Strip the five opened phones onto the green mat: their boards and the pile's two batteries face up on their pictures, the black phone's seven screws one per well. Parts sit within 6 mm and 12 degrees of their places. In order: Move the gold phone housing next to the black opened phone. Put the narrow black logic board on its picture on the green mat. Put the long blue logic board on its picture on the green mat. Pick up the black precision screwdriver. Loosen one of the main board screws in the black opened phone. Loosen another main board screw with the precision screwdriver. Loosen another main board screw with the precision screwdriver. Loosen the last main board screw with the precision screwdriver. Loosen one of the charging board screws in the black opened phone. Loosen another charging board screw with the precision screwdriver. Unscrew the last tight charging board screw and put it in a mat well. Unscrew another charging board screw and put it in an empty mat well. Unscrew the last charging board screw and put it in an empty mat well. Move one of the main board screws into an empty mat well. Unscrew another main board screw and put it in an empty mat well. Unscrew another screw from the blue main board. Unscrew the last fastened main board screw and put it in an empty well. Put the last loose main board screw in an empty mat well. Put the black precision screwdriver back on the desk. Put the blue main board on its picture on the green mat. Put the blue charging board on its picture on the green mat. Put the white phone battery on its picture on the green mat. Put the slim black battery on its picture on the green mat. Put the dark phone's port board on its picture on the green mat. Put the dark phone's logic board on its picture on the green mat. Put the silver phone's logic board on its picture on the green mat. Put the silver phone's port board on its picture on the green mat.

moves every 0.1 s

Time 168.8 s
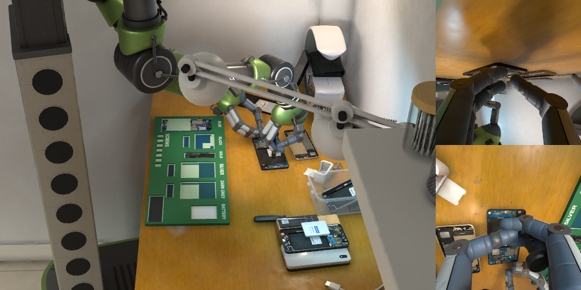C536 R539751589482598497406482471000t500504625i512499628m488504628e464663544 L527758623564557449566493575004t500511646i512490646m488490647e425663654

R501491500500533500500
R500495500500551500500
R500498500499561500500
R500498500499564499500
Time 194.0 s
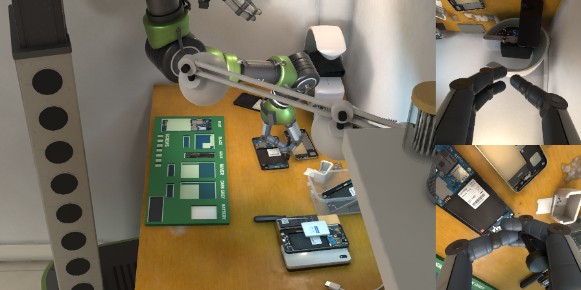C536 R542754592518598492592481466000t500504625i512499628m488504628e479662552 L524689662576564491508504600004t500511646i512490647m488490647e394654653

R497501488500423502500
R499500488499423501500
R501500489499423501500
R504500490499423501500
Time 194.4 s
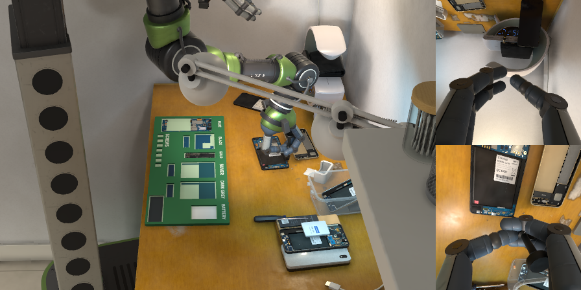C536 R543754588518598508584481550000t500504625i512499628m488504628e479662553 L524689662576564491508504600004t500511646i512490647m488490647e394654653

R506500492498423501500
R507501493498423500500
R508501495499423500500
R509501497499424500500
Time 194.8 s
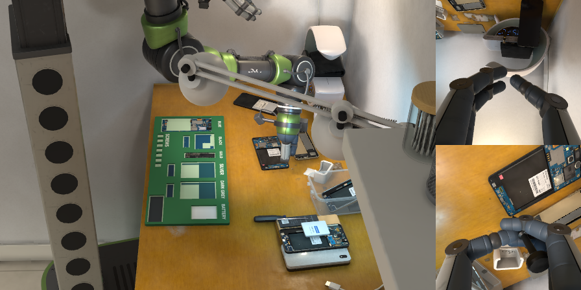C536 R545754587504598519513481597000t500504625i512499628m488504628e477662552 L524689662576564491508504600004t500511646i512490647m488490647e394654653

R510500499499424500500
R510500502499424499500
R509501504500423499500
R507501506500423499500
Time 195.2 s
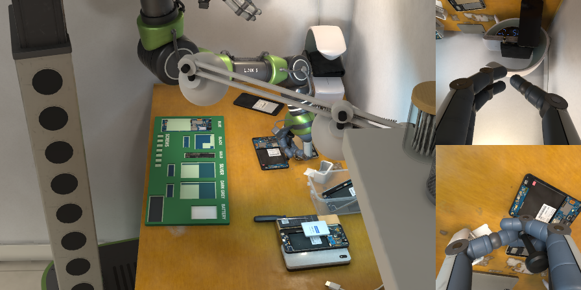C536 R548754588488598515432481571000t500504625i512499628m488504628e475662551 L524689662576564491508504600004t500511646i512490647m488490647e394654653

R505500508500424499500
R503500509500427499500
R501500509501431499500
R500501508501442499500
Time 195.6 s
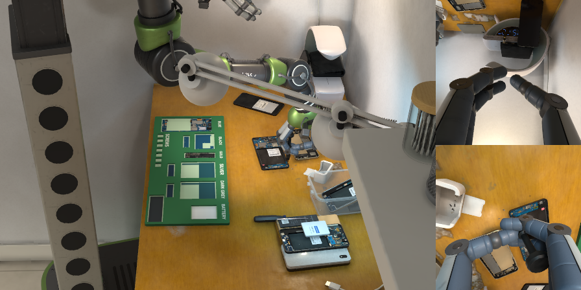C536 R549754591480598501402481496000t500504625i512499628m488504628e473663550 L524689662576564491508504600004t500511646i512490647m488490647e394654653

R499500504501463498500
R498500501
R497498499
R498497499
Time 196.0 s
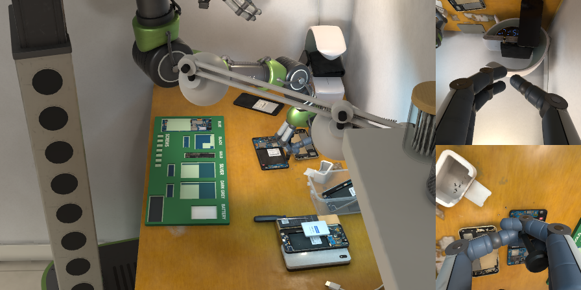C536 R549753591482598497405482473000t500504625i512499628m488504628e472663549 L524689662576564491508504600004t500511646i512490647m488490647e394654653

R499495499
R500495499
hold
hold
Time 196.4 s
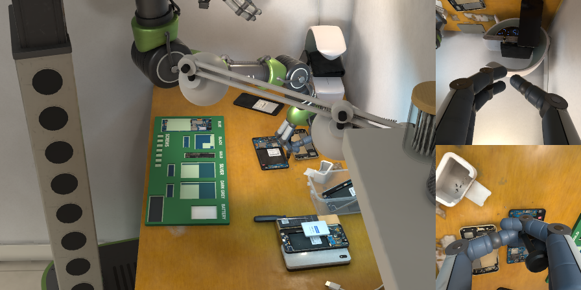C536 R549752591482598497405482473000t500504625i512499628m488504628e472663549 L524689662576564491508504600004t500511646i512490647m488490647e394654653

R499499500
R499499500
hold
R499499499500501500500
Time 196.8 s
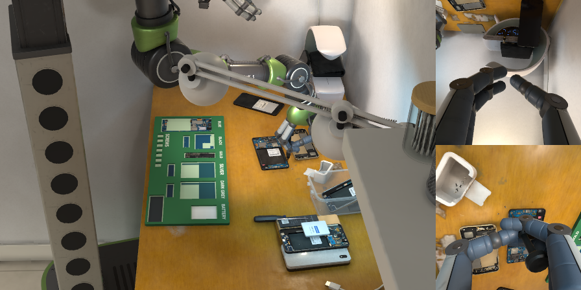C536 R549752591482598498405482473000t500504625i512499628m488504628e472663549 L524689662576564491508504600004t500511646i512490647m488490647e394654653

R499499497500516500500
R500499494500537501500
R499499493500555500500
R498499491500567500500
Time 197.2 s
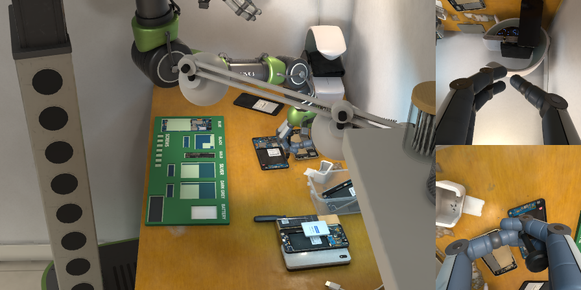C536 R549752589482598505403481515000t500504625i512499628m488504628e472663549 L524689662576564491508504600004t500511646i512490647m488490647e394654653

R496499491500573499500
R495499492499576499500
R494500494499576499500
R492500495499576500500
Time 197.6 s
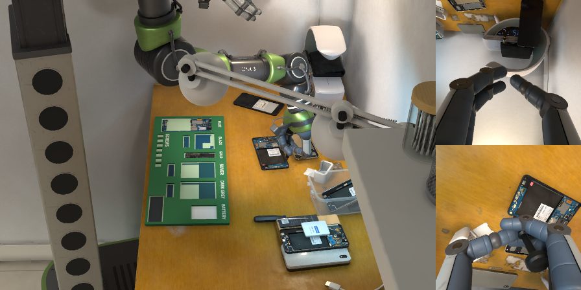C536 R547752587493598517450482584000t500504625i512499628m488504628e473663550 L524689662576564491508504600004t500511646i512490647m488490647e394654653

R490500497500576500500
R490499499500576500500
R490499501500576500500
R490500502500576501500
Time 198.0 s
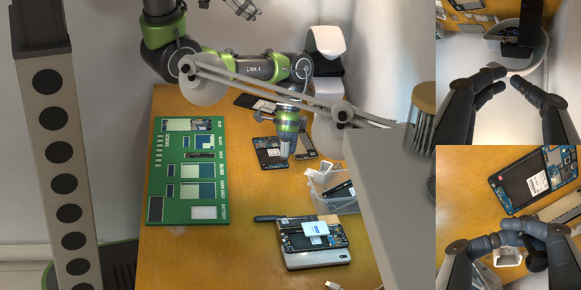C536 R544752587509598517534481592000t500504625i512499628m488504628e476662552 L525689662576564491508504600004t500511646i512490647m488490647e394654653

R492499505500576501500
R493499506500576501500
R495499507500576501500
R496499508500576501500
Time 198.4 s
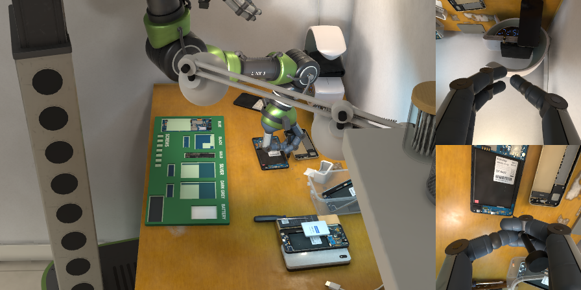C536 R543752589518598504593481531000t500504625i512499628m488504628e479662553 L525689662576564491508504600004t500511646i512490647m488490647e394654653

R499499509500576501500
R500499509500576500500
R503500508500577500500
R504500507501577500500
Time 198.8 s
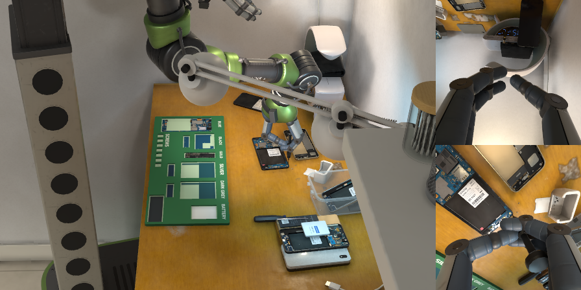C536 R543752592514598487583481447000t500504625i512499628m488504628e479662552 L525689662576564491508504600004t500511646i512490647m488490647e394654653

R506499506501576500500
R506499504501576500500
R507499502500576500500
R508499500500576499500
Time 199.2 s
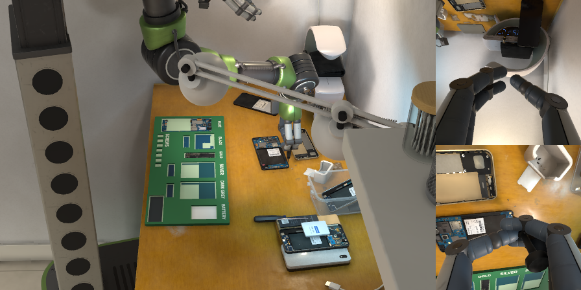C536 R546752593499598481510481402000t500504625i512499628m488504628e477662551 L525689662576564491508504600004t500511646i512490647m488490647e394654653

R508499499501574499500
R507500497501571499500
R506500497501564499500
R504500498501543499500
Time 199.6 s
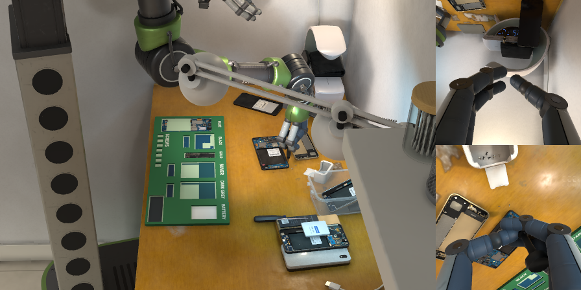C536 R548752593486598488436481425000t500504625i512499628m488504628e473663549 L524689662576564491508504600004t500511646i512490647m488490647e394654653

R501501499500522499500
hold
R499502500
hold
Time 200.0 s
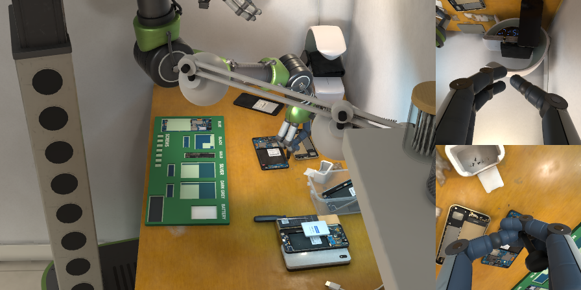C536 R548753593485598489428482433000t500504625i512499628m488504628e473663549 L524689662576564491508504600004t500511646i512490647m488490647e394654653

hold
hold
R499499499
hold
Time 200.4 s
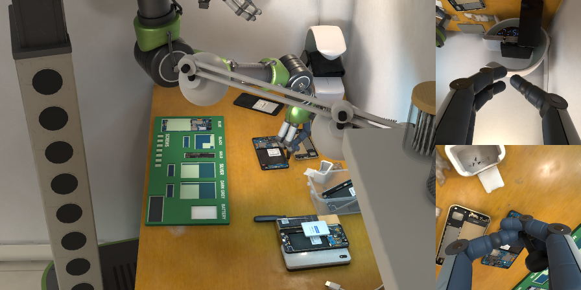C536 R548753593485598489428482433000t500504625i512499628m488504628e473663549 L524689662576564491508504600004t500511646i512490647m488490647e394654653

R498500499
R498502499
R499503500
hold
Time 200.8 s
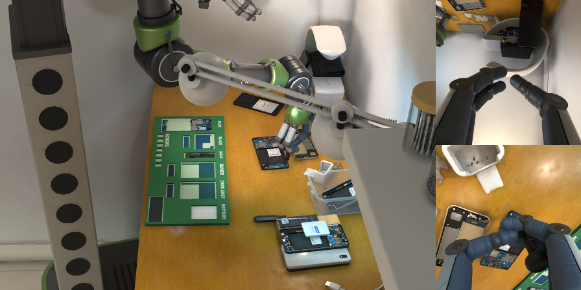C536 R548753593485598489428482433000t500504625i512499628m488504628e473663549 L524689662576564491508504600004t500511646i512490647m488490647e394654653

R500501500
hold
hold
hold
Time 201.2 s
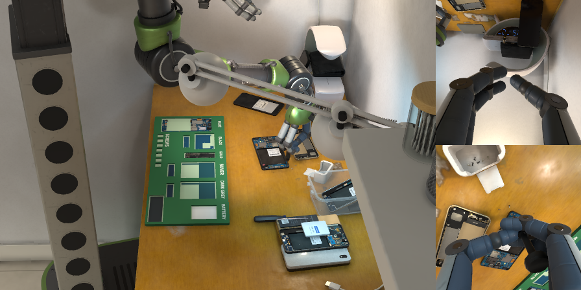C536 R548754593485598489428482433000t500504625i512499628m488504628e473663549 L524689662576564491508504600004t500511646i512490647m488490647e394654653

hold
hold
hold
hold
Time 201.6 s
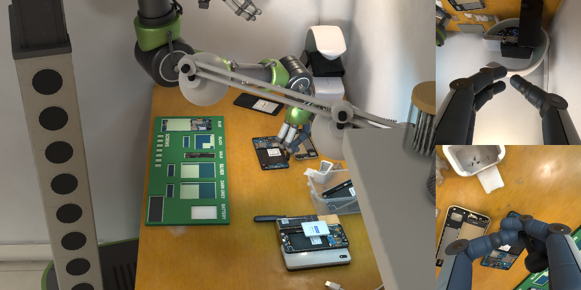C536 R548754593485598489428482433000t500504625i512499628m488504628e473663549 L524689662576564491508504600004t500511646i512490647m488490647e394654653

hold
hold
hold
hold
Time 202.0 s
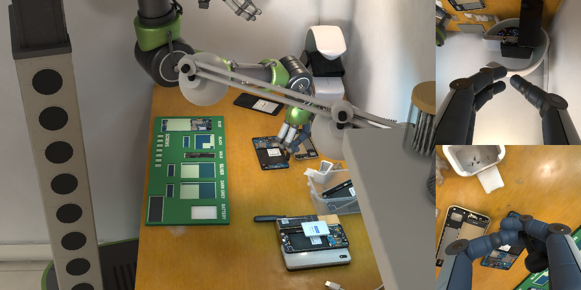C536 R548754593485598489428482433000t500504625i512499628m488504628e473663549 L524689662576564491508504600004t500511646i512490647m488490647e394654653

R499498500
R499497500
R499496500
hold
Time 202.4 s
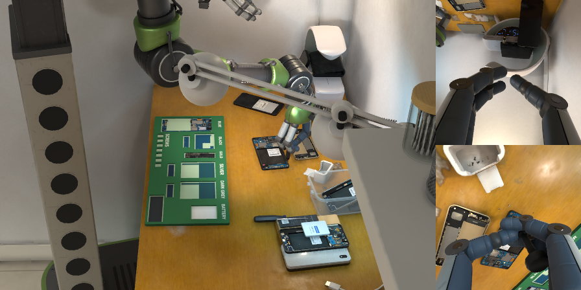C536 R548753593485598489428482433000t500504625i512499628m488504628e473663549 L525689662576564491508504600004t500511646i512490647m488490647e394654653

hold
hold
hold
R499500500
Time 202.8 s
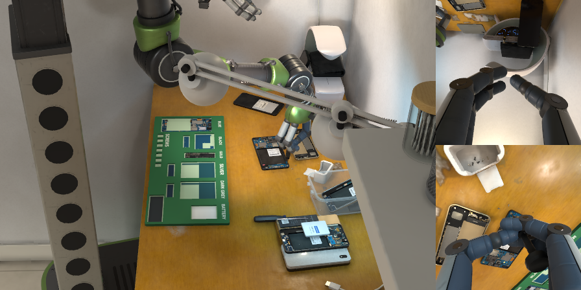C536 R548753593485598489428482433000t500504625i512499628m488504628e473663549 L524689662576564491508504600004t500511646i512490647m488490647e394654653

R499502500
R499503500
hold
hold
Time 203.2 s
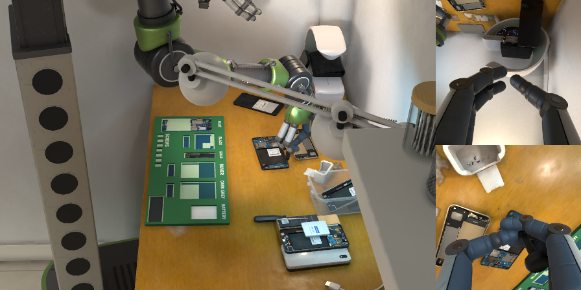C536 R548753593485598489428482433000t500504625i512499628m488504628e473663549 L524689662576564491508504600004t500511646i512490647m488490647e394654653

hold
R499499500
R499498499
R499497499
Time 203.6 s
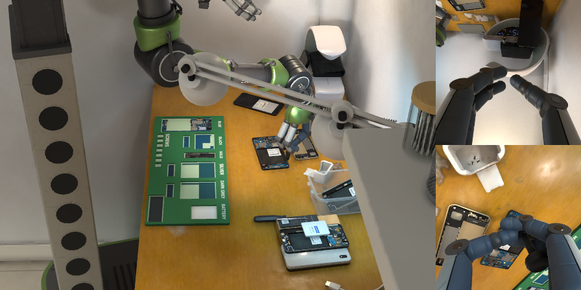C536 R548753593485598489428482433000t500504625i512499628m488504628e473663549 L524689662576564491508504600004t500511646i512490647m488490647e394654653

R500497499
hold
hold
R499499500
